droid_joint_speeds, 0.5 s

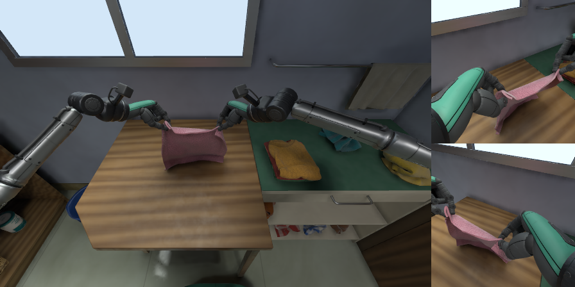R joints 72 44 -76 101 61 -40 61, 548 -14 1014, -2 55 -83, 98 18 9, 0, tips 13 45 122, 17 57 126, 6 45 63, -10 43 56, -22 42 51. L joints 35 46 -26 101 69 -59 26, 549 161 1015, -2 -54 -84, -98 17 -8, 0, tips 12 -44 121, 17 -59 124, 7 -45 63, -10 -43 56, -22 -41 51. Torso joints 316. Base. Head 0 41. Camera 109 0 1375, 71 0 -70, 0 -100 0

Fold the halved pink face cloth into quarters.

[-0.13, 0.14, -0.07, 0.26, -0.31, 0.06, 0.27, 1.00, 0.000, 0.000, 0.000, 0.000, 0.000, 0.000, 0.000, 0.000, 0.000, 0.000, 0.000, 0.000, 0.000, 0.000, 0.000, -0.33, 0.16, 0.08, 0.26, -0.04, 0.17, 0.07, 1.00, 0.000, 0.000, 0.000, 0.000, 0.000, 0.000, 0.000, 0.000, 0.000, 0.000, 0.000, 0.000, 0.000, 0.000, 0.000, -0.001, 0.000, 0.000, 0.000, 0.00, 0.00]
